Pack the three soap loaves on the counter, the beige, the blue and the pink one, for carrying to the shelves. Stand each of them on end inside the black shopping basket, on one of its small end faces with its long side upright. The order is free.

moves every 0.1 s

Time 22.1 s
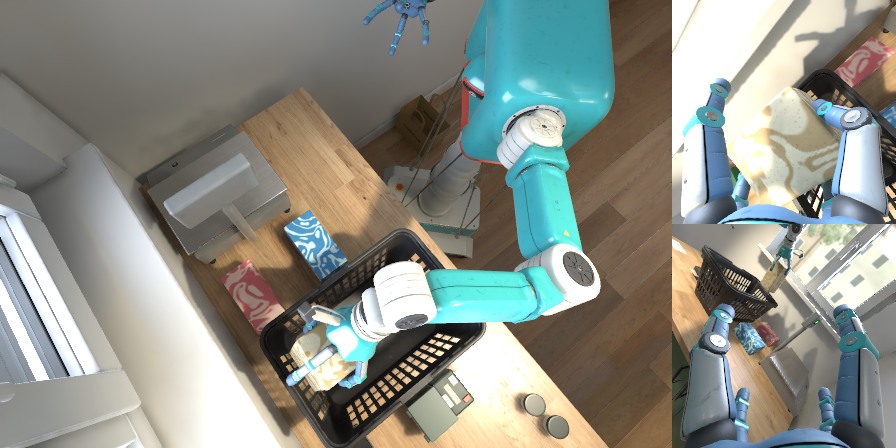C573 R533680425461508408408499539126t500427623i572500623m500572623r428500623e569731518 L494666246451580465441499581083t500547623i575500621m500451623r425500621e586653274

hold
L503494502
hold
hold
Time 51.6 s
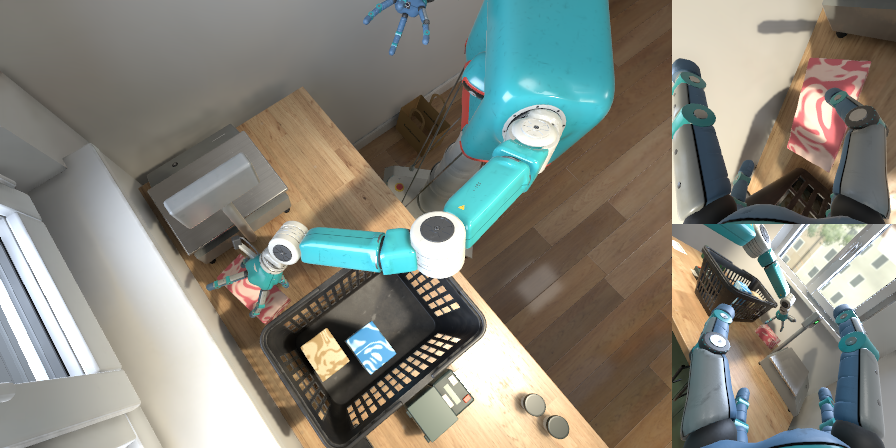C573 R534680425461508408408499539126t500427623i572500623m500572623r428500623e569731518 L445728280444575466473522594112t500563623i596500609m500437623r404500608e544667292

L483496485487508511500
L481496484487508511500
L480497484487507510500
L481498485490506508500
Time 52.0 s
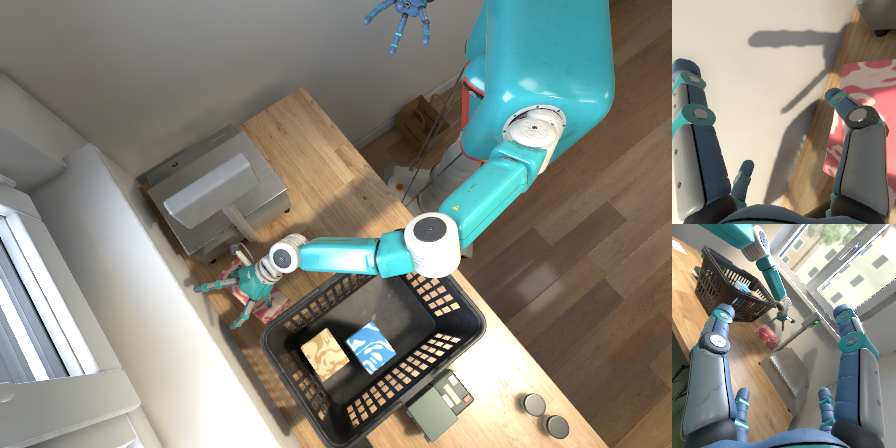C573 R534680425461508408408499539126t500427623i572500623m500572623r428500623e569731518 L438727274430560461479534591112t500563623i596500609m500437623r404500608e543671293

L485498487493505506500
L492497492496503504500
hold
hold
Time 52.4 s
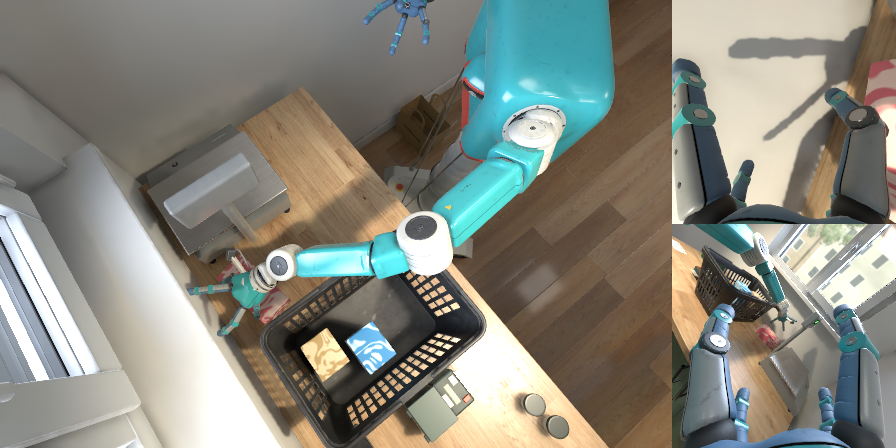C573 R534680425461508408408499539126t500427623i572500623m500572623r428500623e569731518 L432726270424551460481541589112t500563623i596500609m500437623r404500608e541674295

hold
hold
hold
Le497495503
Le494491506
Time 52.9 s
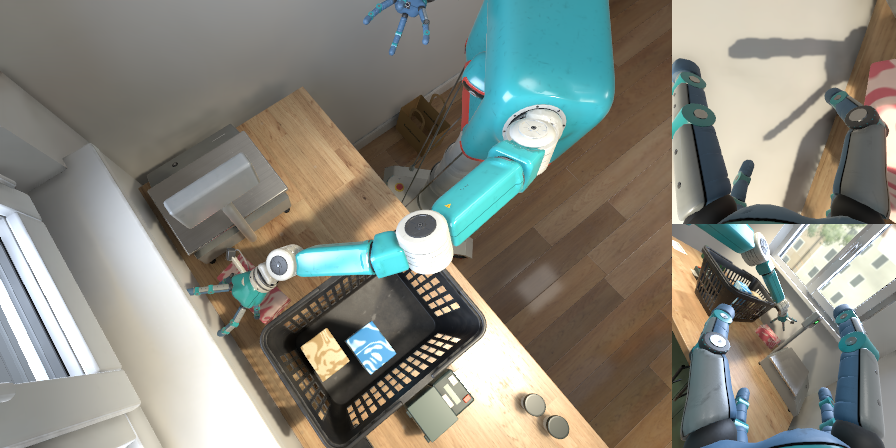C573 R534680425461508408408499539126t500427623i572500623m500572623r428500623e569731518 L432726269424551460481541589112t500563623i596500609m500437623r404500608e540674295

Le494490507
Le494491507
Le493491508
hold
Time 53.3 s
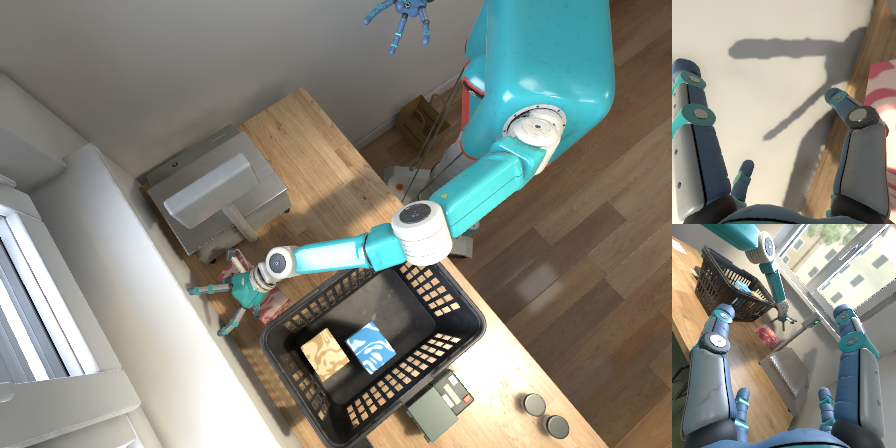C573 R534680425461508408408499539126t500427623i572500623m500572623r428500623e569731518 L432726270424551460481541589112t500563623i596500609m500437623r404500608e538669299

Le495492508
hold
hold
L501499499
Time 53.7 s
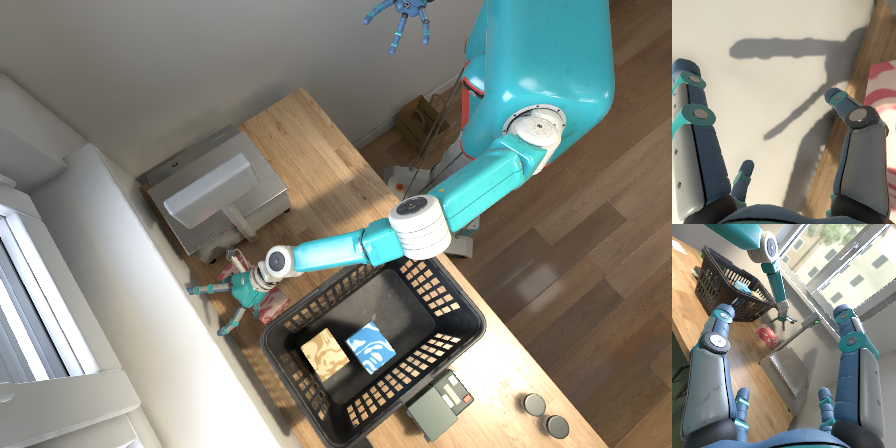C573 R534680425461508408408499539126t500427623i572500623m500572623r428500623e569731518 L432726270424551460481541589112t500563623i596500609m500437623r404500608e537667301

hold
hold
L501500499499497502500
L501502497499495505500
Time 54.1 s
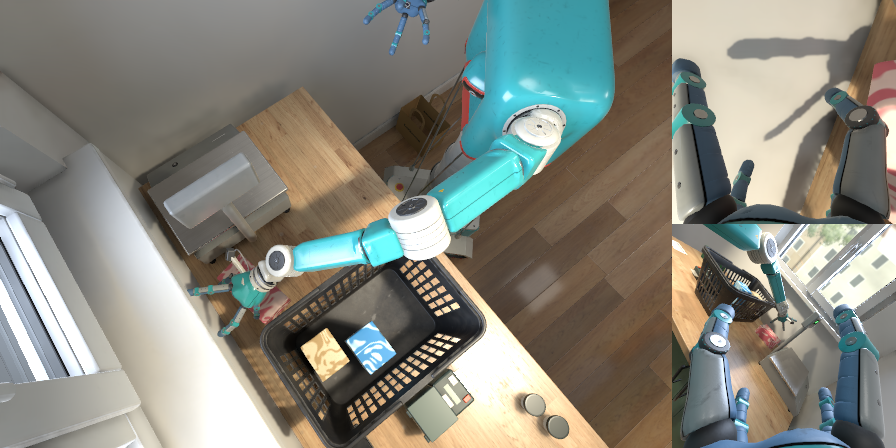C573 R534680425461508408408499539126t500427623i572500623m500572623r428500623e569731518 L432727269424550458478541588112t500563623i596500609m500437623r404500608e537668301

L501504495499493507500
L500503493499492508500
L500503494499492508500
L501503494499492508500
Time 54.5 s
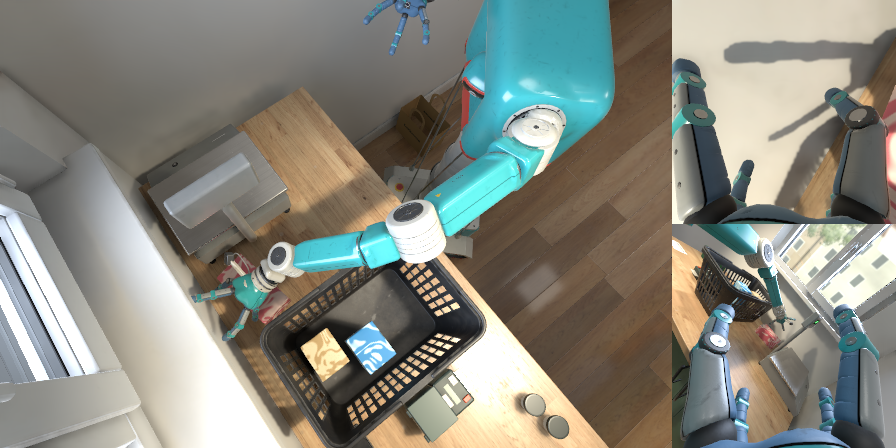C573 R534680425461508408408499539126t500427623i572500623m500572623r428500623e569731518 L432729266424540449463539585112t500563623i596500609m500437623r404500608e536673300

L501504494499492508500
L500504494499492508500
L500503495499493508500
L501504495499492508500
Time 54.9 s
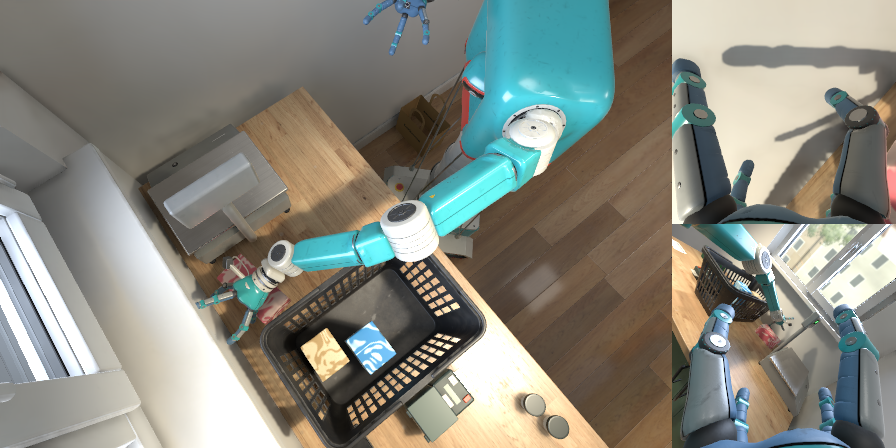C573 R534680425461508408408499539126t500427623i572500623m500572623r428500623e569731518 L432730263426531440450535579112t500563623i596500609m500437623r404500608e535679302

L501504494499492508500
L500504494499492507500
L500503494499492507500
L502503495500493507500
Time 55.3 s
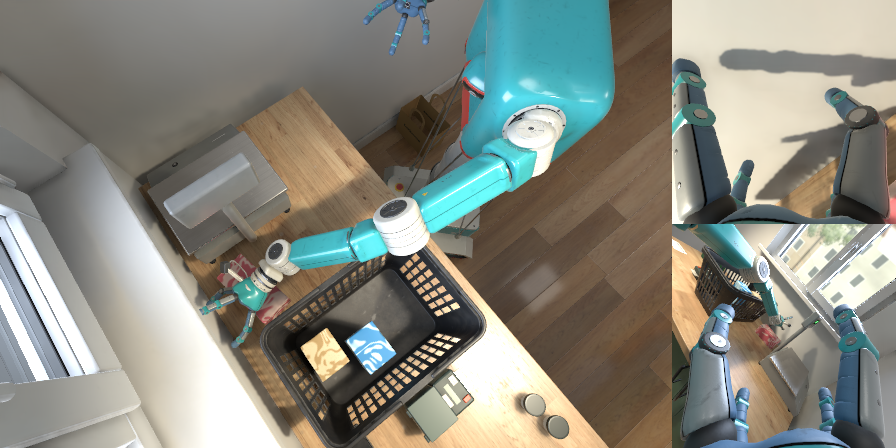C573 R534680425461508408408499539126t500427623i572500623m500572623r428500623e569731518 L431732261431523432438530573112t500563623i596500609m500437623r404500608e532686307

L507503499501496504500
L512502504503499500500
L516501507505502497500
L519501509507504495500
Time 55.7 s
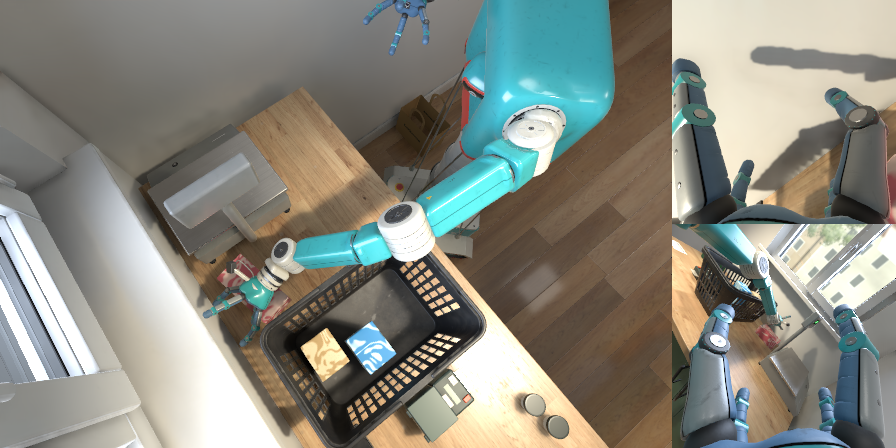C573 R533680425461508408408499539126t500427623i572500623m500572623r428500623e569731518 L436734262432526432437526573112t500563623i596500609m500437623r410500614e534684303

L520502512509504493500
L520504514509504492500r493500495
L517505516509504492500r491500493
L515505514509504492500r491500492
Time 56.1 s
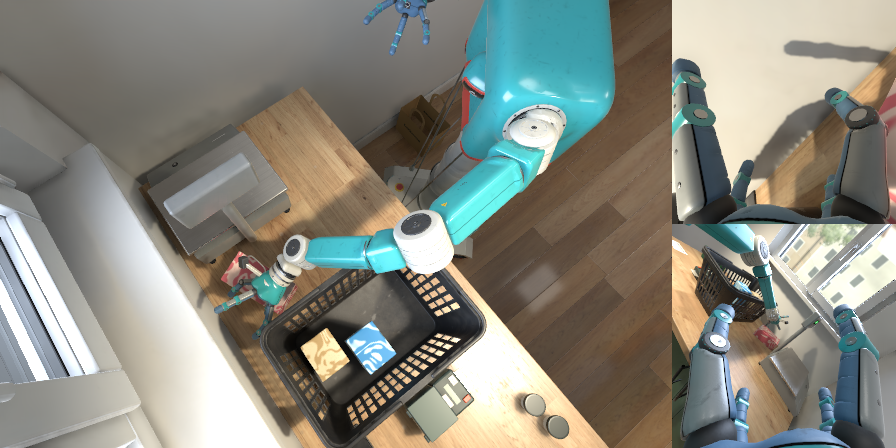C573 R534680425461508408408499539126t500427623i572500623m500572623r428500623e569731518 L443735267431540439444523579112t500563623i596500609m500437623r413500616e540675296

L514504515509504492500r489500491
L513504517509505492500r487500489
L512504518509504492500r485500486
L511505519509504491500r486500488
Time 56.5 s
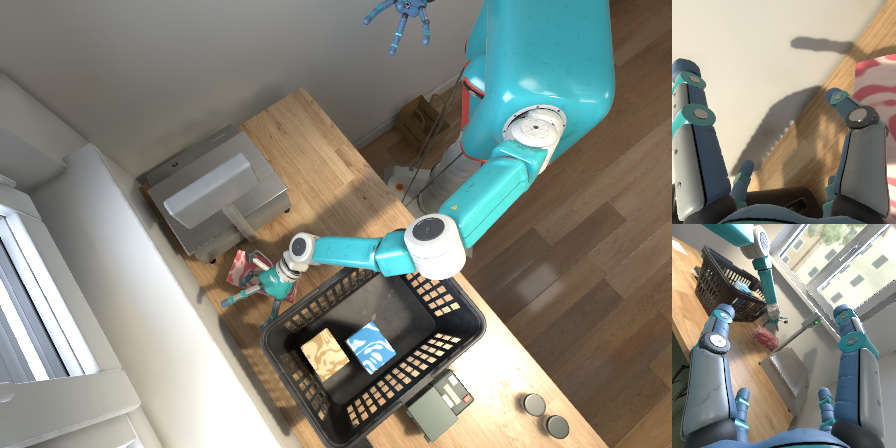C573 R534680425461508408408499539126t500427623i572500623m500572623r428500623e569731518 L448737273433554449451520585112t500563623i596500609m500437623r411500614e544670292

L509506520509504491500r487500488
L508506522509504492500r487500488
L507505522508504492500r488500487
L506505522508503491500r491500490
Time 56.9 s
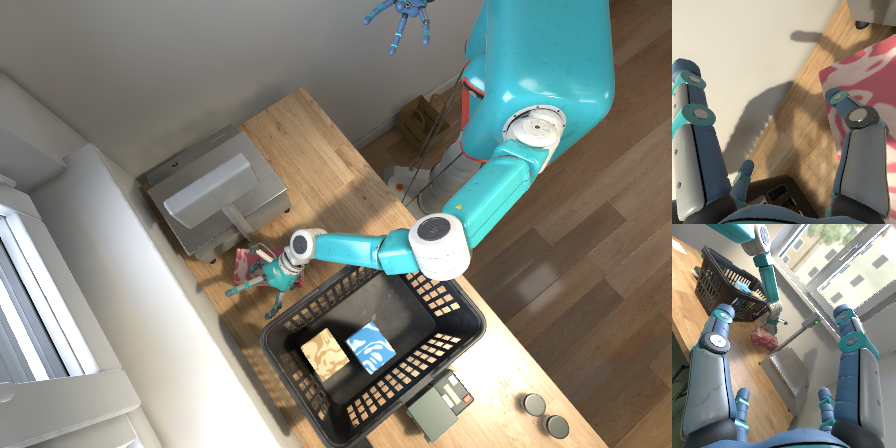C573 R534680425461508408408499539126t500427623i572500623m500572623r428500623e569731518 L451739280437565458458517589112t500563623i596500609m500437623r402500607e545667291

L504505522508503491500r492500491
L503504521507503492500
L502502519506503494500r495500494
L502498515505502495500r497500496
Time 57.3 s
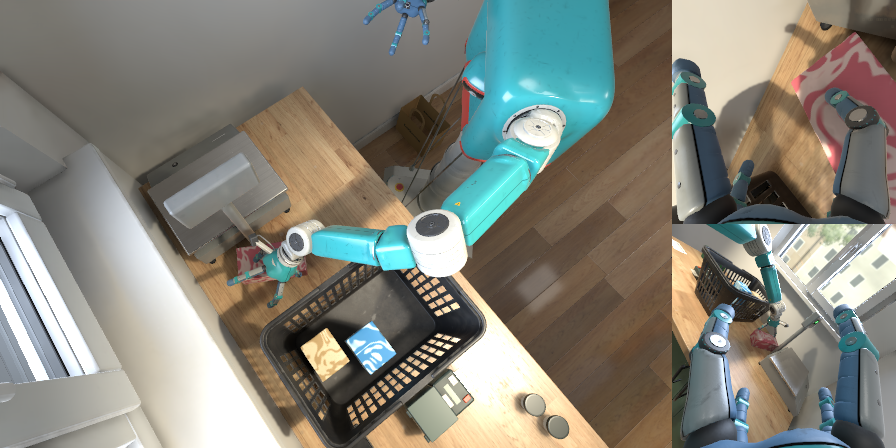C573 R534680425461508408408499539126t500427623i572500623m500572623r428500623e569731518 L452742288444576467465513593112t500563623i596500609m500437623r398500603e544666293

L502487506r498500498
L502476498r499500498
L504470496r500500499
L507471500r503500503
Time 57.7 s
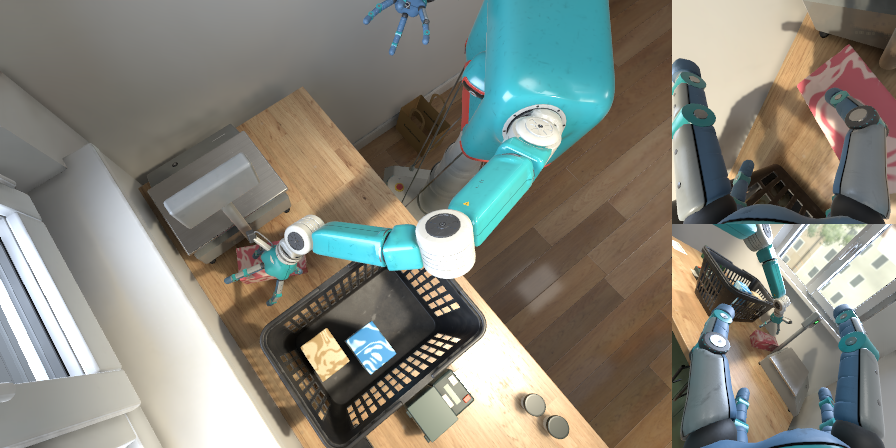C573 R534680425461508408408499539126t500427623i572500623m500572623r428500623e569731518 L453735288445577469465512593112t500563623i596500609m500437623r399500604e547662291

L517475512501500499500r504500504
L529482523502501498500
L536497528504504496500r501500501
L537513529507507494500r498500499
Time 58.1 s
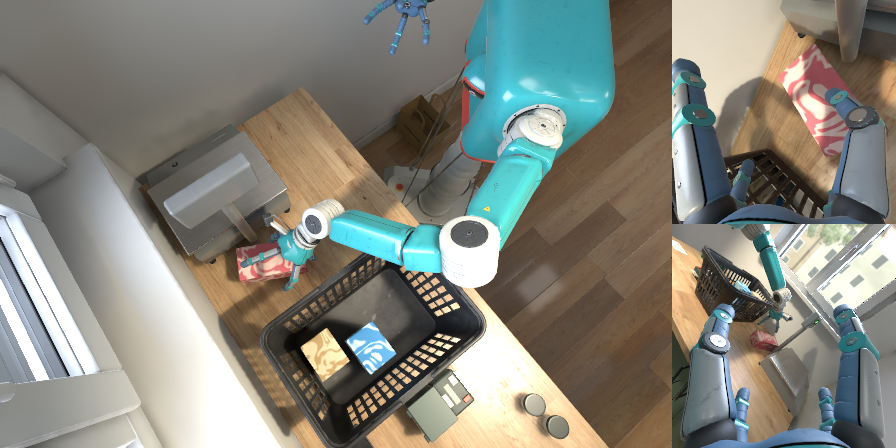C573 R534680425461508408408499539126t500427623i572500623m500572623r428500623e569731518 L466729298447581475469509595112t500563623i596500609m500437623r405500610e554657287

L533525527509509492500r498500498
L528529524510509490500r499500499
L522526519508506491500
L515518513505504494500e497500502
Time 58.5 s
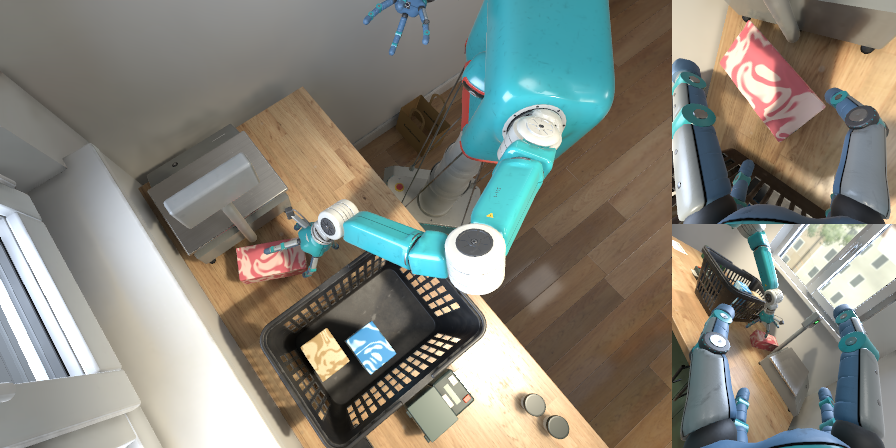C573 R534680425461508408408499539126t500427623i572500623m500572623r428500623e569731518 L477741307456589490480501598112t500563623i596500609m500437623r403500608e557659284

L509510507e497499502
hold
hold
hold
hold
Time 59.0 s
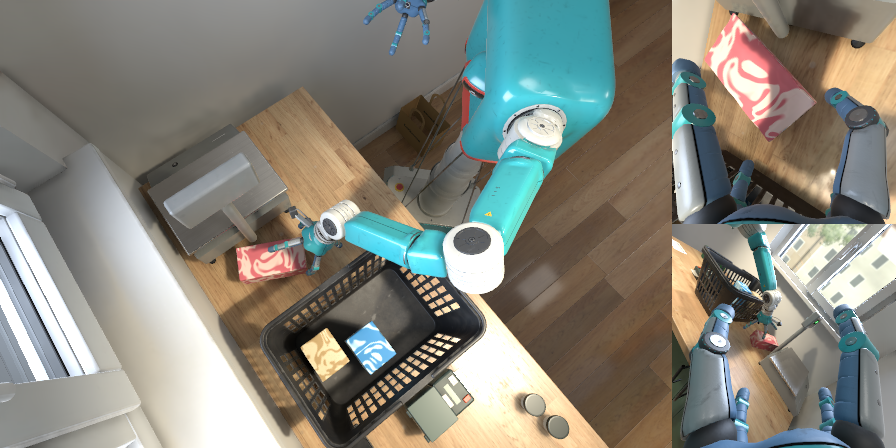C573 R534680425461508408408499539126t500427623i572500623m500572623r428500623e569731518 L478743309457590492481500598112t500563623i596500609m500437623r404500608e557658284

L495505499t500496500m500504500
L490512498t500495500m500505500
L487519497
L486523496500499500500t500497500m500505500
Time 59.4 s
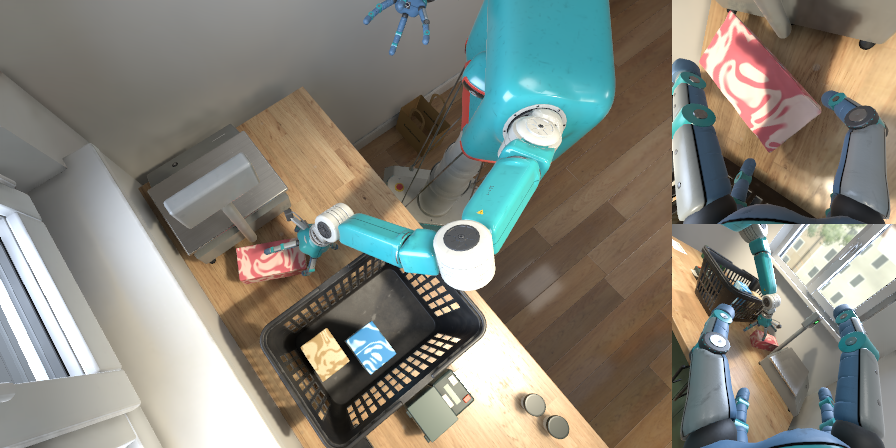C573 R534680425461508408408499539126t500427623i572500623m500572623r428500623e569731518 L474748308457590492481500598104t500558623i596500609m500441623r404500608e553661286

L487524497m500505500
L489522498t500498500m500505500
L491518498t500497500m500505500
L494514498t500497500m500505500
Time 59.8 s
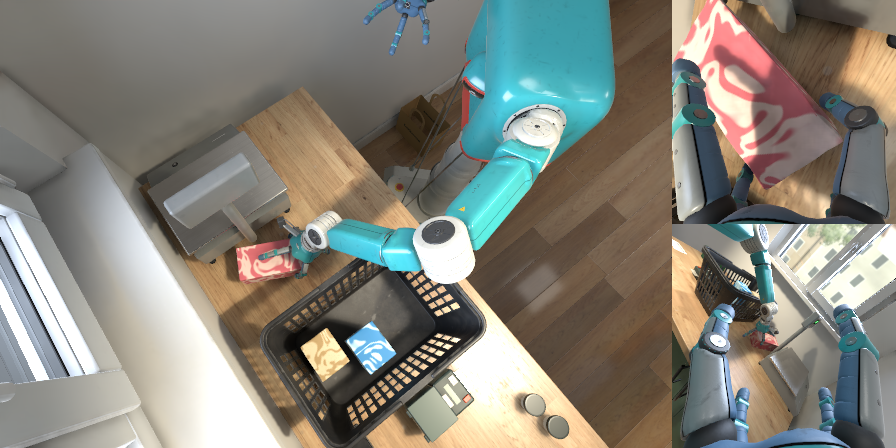C573 R534680425461508408408499539126t500427623i572500623m500572623r428500623e569731518 L469758307457590491480500598096t500556623i596500609m500447623r404500608e546667290

L497507499t500497500m500505500
Lt500497500m500505500
Lt500496500m500505500
Lt500496500m500501500
Lt500495500m500509499
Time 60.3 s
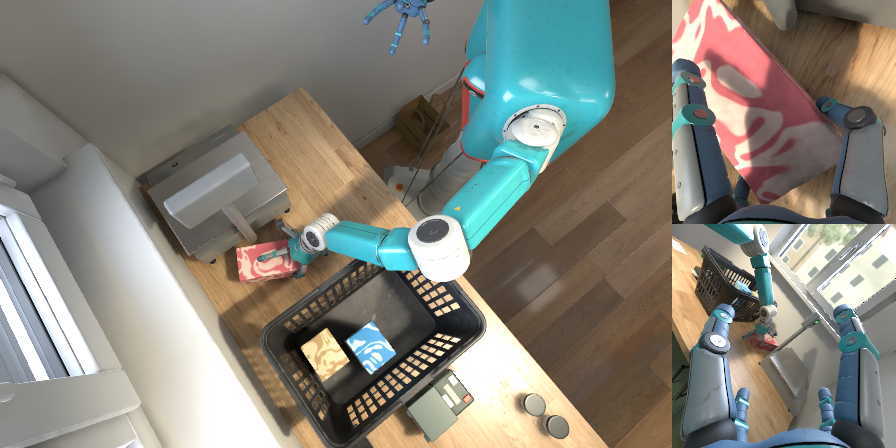C573 R534680425461508408408499539126t500427623i572500623m500572623r428500623e569731518 L468760306457590491481500598088t500552623i596500609m500451623r404500608e545668291

Lt500479498i497500503m500531494r503500503
Lt500465493i495500504m500548482r505500504
Lt500461489i495500504m500552476r505500504
Lt500459488i495500504m500553475r505500504
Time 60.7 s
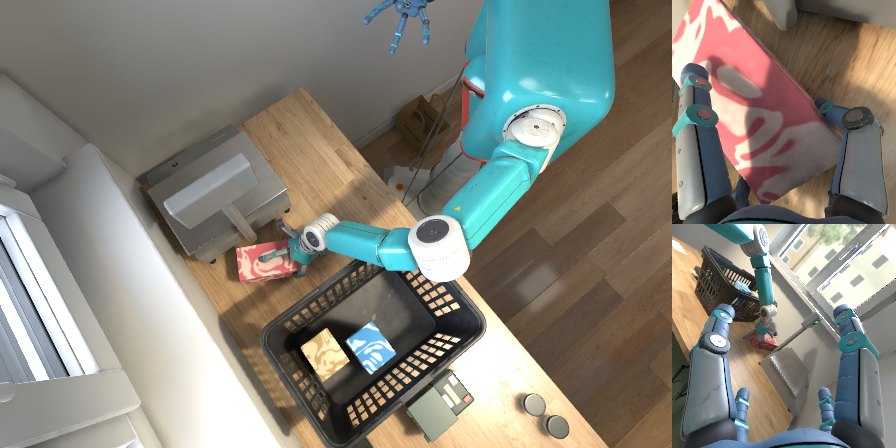C573 R534680425461508408408499539126t500427623i572500623m500572623r428500623e569731518 L468760307457590491481500598083t500550623i591500613m500453623r408500612e545668291

Lt500459487i495500504m500553474r505500504
Li495500504r505500504
Li494500504r506500504
Lr506500504
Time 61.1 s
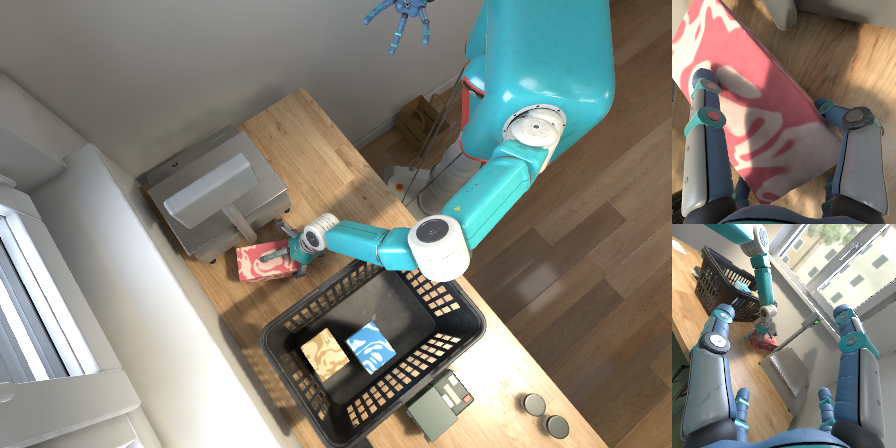C573 R534680425461508408408499539126t500427623i572500623m500572623r428500623e569731518 L468760307457590491481500598083t500549623i585500617m500453623r414500617e545668291

hold
Lt500460488i497500502r504500502
Li496500502
hold
L501497499i498500501r503500502
Li496500502r504500502
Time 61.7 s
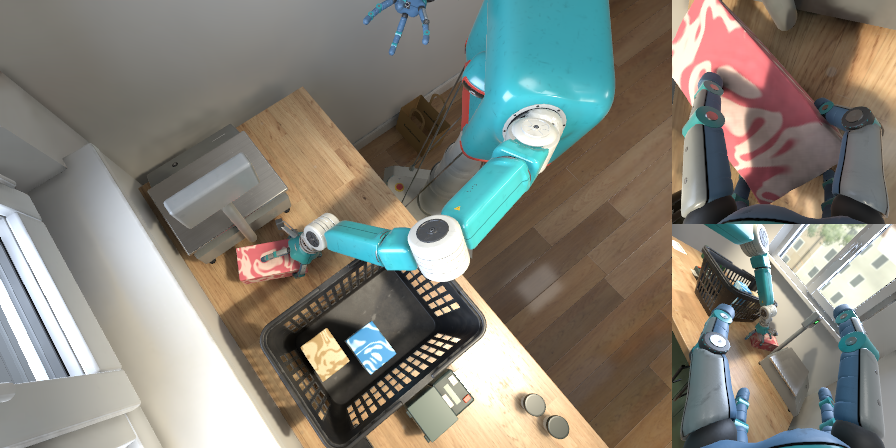C573 R534680425461508408408499539126t500427623i572500623m500572623r428500623e569731518 L468760307457590491481500598083t500549623i582500619m500453623r419500620e545668291

hold
hold
L503487500500500501500
L508476501
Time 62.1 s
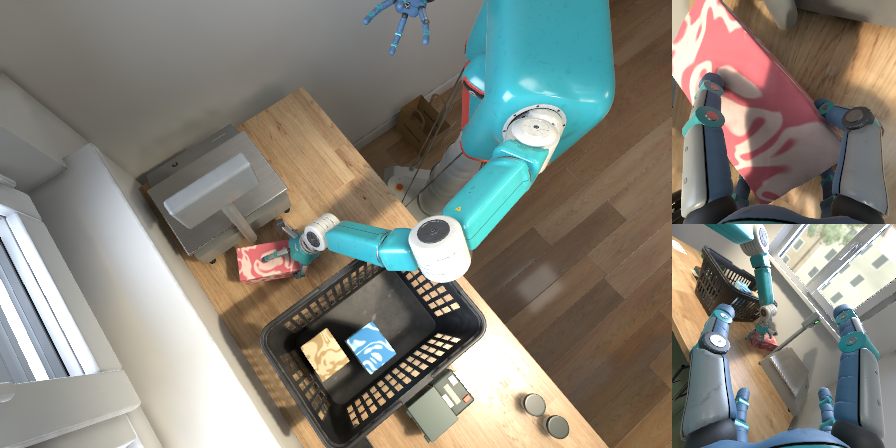C573 R533680425461508408408499539126t500427623i572500623m500572623r428500623e569731518 L468759306457590491481500598083t500549623i581500619m500453623r423500622e546668290

L517468504500500502500i496500502r501500500
L527463507500500503500
L532464508
L533468507500500502500i498500501
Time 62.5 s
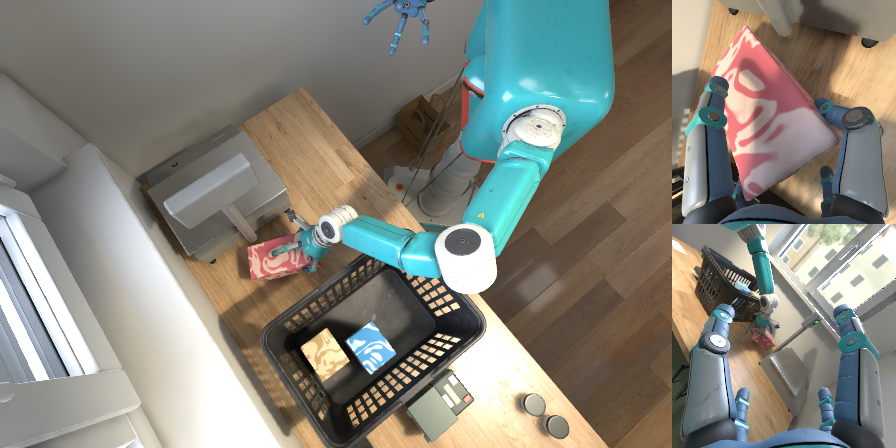C573 R534680425461508408408499539126t500427623i572500623m500572623r428500623e569731518 L478746308454588491481500598083t500550623i577500621m500453623r424500622e556661284

L531472506499500502500
L525471506499500503500
L509473503500500503500
L491476499500500503500e501493502
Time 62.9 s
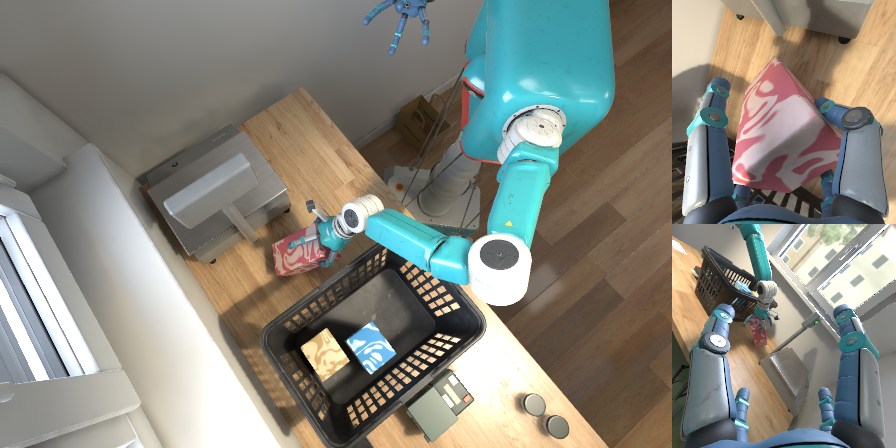C573 R534680425461508408408499539126t500427623i572500623m500572623r428500623e569731518 L487736310451587490481500598083t500550623i576500622m500453623r424500622e566657279

L475482495499500503500
L466485493
L463490493500500503500
L464492493500500503500
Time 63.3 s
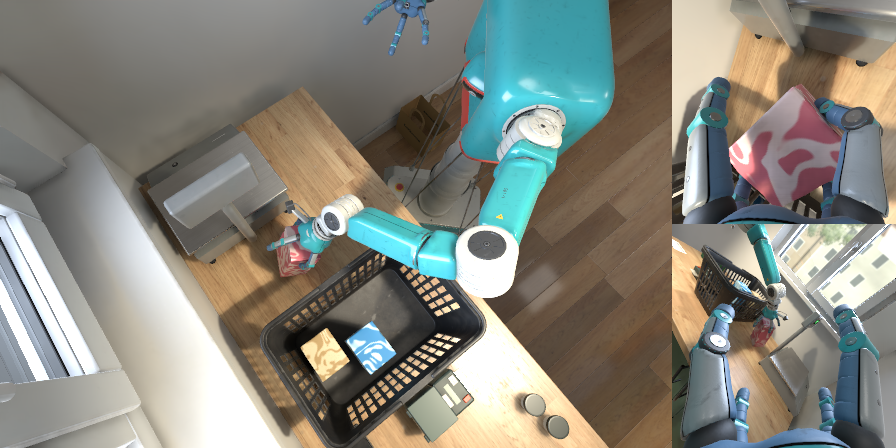C573 R533680425461508408408499539126t500427623i572500623m500572623r428500623e569731518 L473732307449585490481500598083t500550623i576500622m500453623r424500622e560656283

L470491495500500503500
L479488497499500503500
L491483499
L500475500
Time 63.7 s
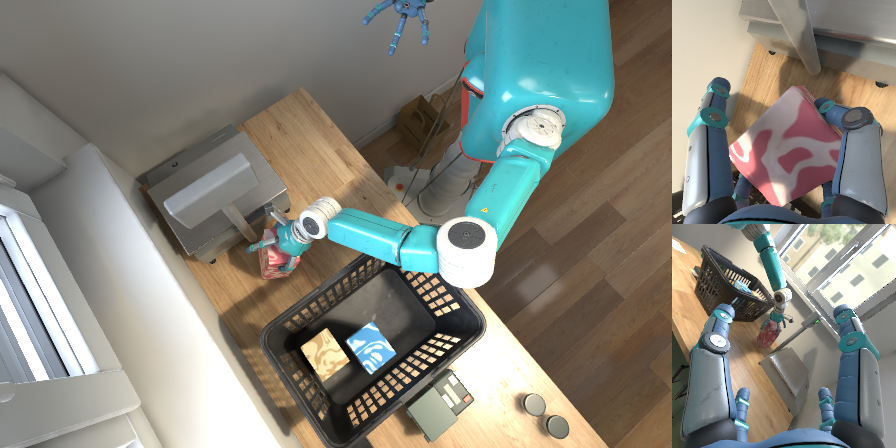C573 R533680425461508408408499539126t500427623i572500623m500572623r428500623e569731518 L463729305447584489481500598083t500550623i576500622m500453623r424500622e554657287

L507469502
L510465504e511488497
L513457505e514486496
L515449505e518487494
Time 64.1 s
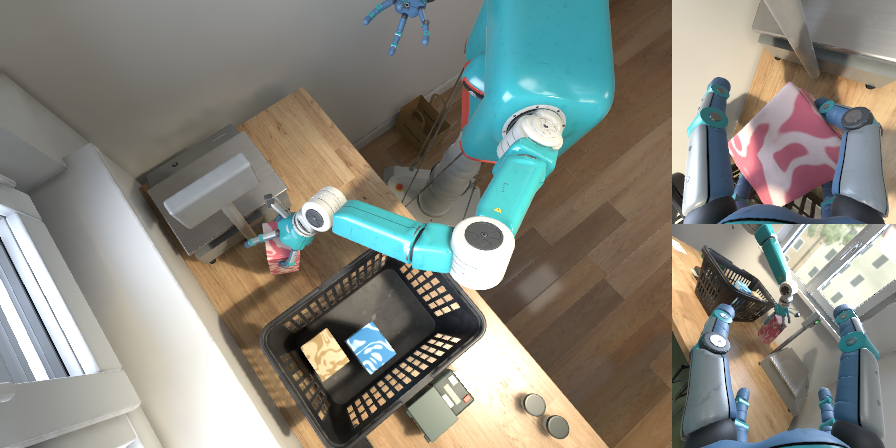C573 R533680425461508408408499539126t500427623i572500623m500572623r428500623e569731518 L466716306447584489481500598083t500550623i576500622m500453623r424500622e559653285

L518444505500498501500e519488494
L522442505500496501500e518488495
L524440504500494501500e517489496
L525441502500493502500e517491496
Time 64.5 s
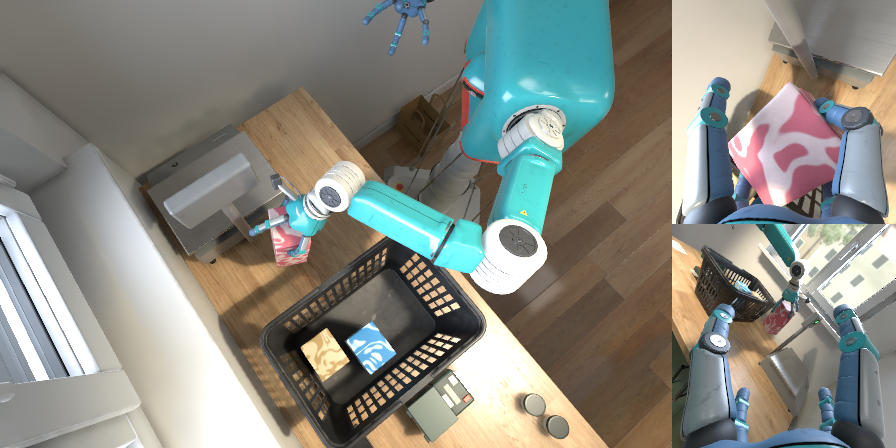C573 R533680425461508408408499539126t500427623i572500623m500572623r428500623e569731518 L473694308447584486475500597083t500550623i576500622m500453623r424500622e567648283

L527443500499492502500e517493496
L530446497499492502500e517494495
L535450492499492502500e520497493
L540456488500491502500
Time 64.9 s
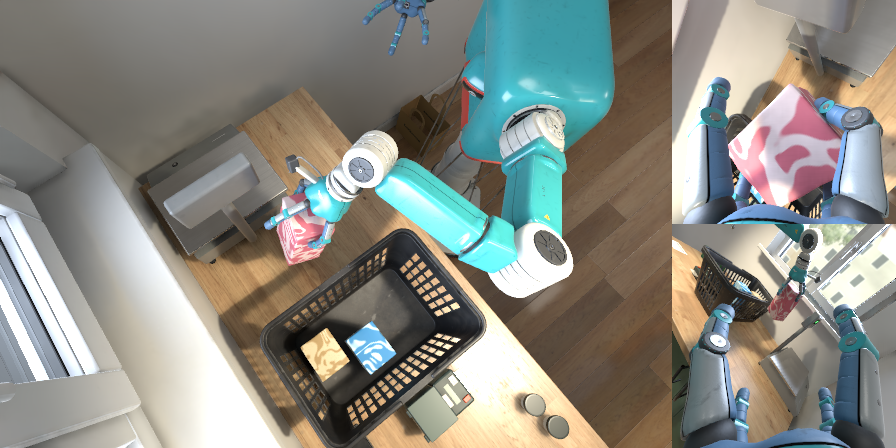C573 R533680425461508408408499539126t500427623i572500623m500572623r428500623e569731518 L485673306447582480465500593083t500550623i576500622m500453623r424500622e574646280

L545464482500491500500
L547472478500491499500
L549482473500491499500
L549489471500491499500
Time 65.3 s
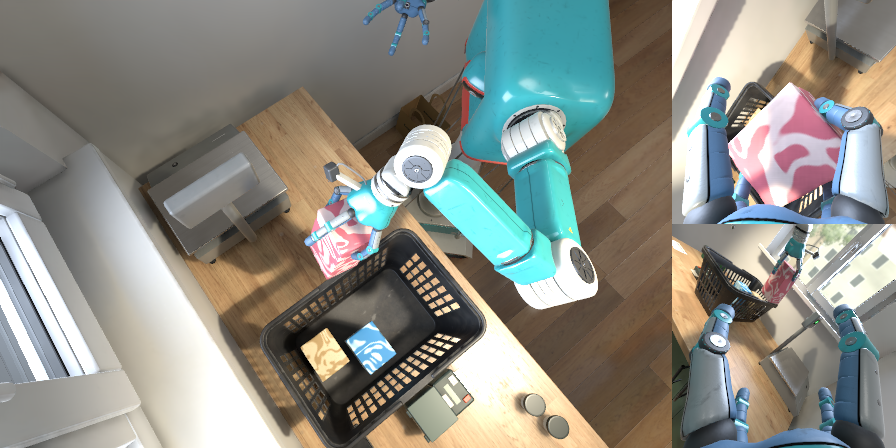C573 R533680425461508408408499539126t500427623i572500623m500572623r428500623e569731518 L505663296450583473452500588083t500550623i576500622m500453623r424500622e586650275

L548496469500492499500
L546500469500493499500e532529490
L542502472500494499500e528528493
L536502477501496499500e527522496
